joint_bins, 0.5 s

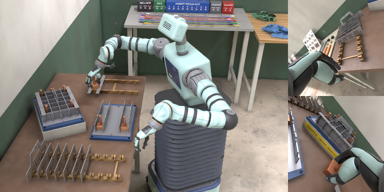R joints 84 61 -56 112 91 -96 92, 555 -134 121, -3 4 -100, 99 12 -2, 32, tips 12 15 105, 17 60 105, 3 60 106. L joints 0 86 23 115 88 -81 64, 479 470 114, 9 1 -100, -96 -25 -9, 14, tips 12 -26 105, 17 -52 106, 4 -53 106. Torso joints 180. Base. Camera 864 1588 1105, -29 -80 -52, -94 33 0

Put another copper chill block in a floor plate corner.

125 115 136 148 136 146 86 55 128 128 128 128 128 128 128 128 128 128 128 128 128 128 128 128 44 128 128 128 128 128 128 128 128 128 128 128 128 128
